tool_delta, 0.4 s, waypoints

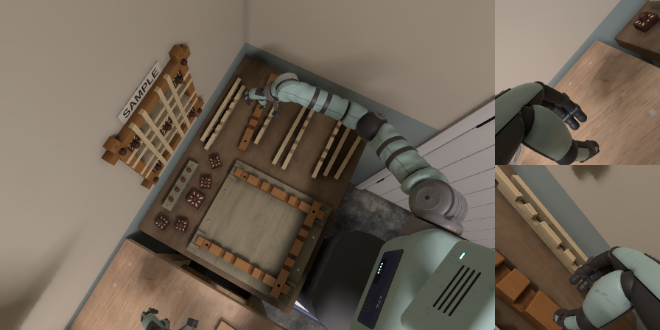R 34 1036 537, -1 100 1, -91 -2 40, 34, tips 13 16 104, 18 63 105, 3 62 105. L -248 980 -172, 0 100 0, 88 0 -48, 25, tips 12 -20 104, 18 -58 105, 4 -58 105. Base. Camera 1091, 0 96 28, 100 0 0

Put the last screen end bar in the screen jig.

R502485508502500497501t500501500i500500500m500500500 L500500500500500500501t500500500i499500500m500500500
